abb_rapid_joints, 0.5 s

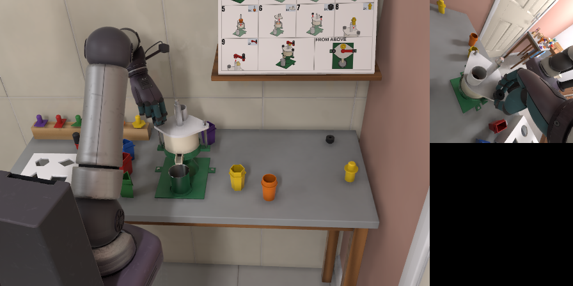R joints -7 42 16 71 155 -103 -22, 526 66 200, 0 0 -100, -69 -72 0, 21, tips 14 28 124, 24 63 125, 6 64 125, -10 40 59, -21 40 53. Torso joints 640. Base. Camera -479 -457 952, 75 26 -61, 29 -96 -5
MoveAbsJ [-7.1,41.9,15.7,70.9,154.7,-103.0,-22.2], vmax, fine, tool0;
g_MoveTo 20.6;
Set_thumb [14.0,27.9,123.9];
Set_index [24.4,63.3,124.9];
Set_middle [6.3,63.8,124.6];
Set_ring [-9.7,40.4,58.9];
Set_little [-21.2,40.3,53.4];
Set_torso [639.6];
Set_base [0.0,0.0,0.0];

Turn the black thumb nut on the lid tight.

MoveAbsJ [-6.3,43.9,14.7,67.3,159.8,-106.3,-15.2], vmax, fine, tool0;
g_MoveTo 5.9;
Set_thumb [17.3,38.8,122.1];
Set_index [23.4,58.3,123.9];
Set_middle [6.3,59.7,123.6];
Set_ring [-9.7,42.2,56.1];
Set_little [-21.2,41.3,51.4];
